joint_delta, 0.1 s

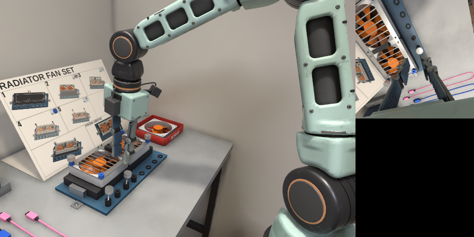R joints 30 19 43 108 -16 55 -69, 485 46 130, 7 1 -100, -100 2 -7, 30. Torso joints 235. Base. Camera 54 441 505, 51 -75 -42, -80 -59 9

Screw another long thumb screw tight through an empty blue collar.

R531491518536498473398500
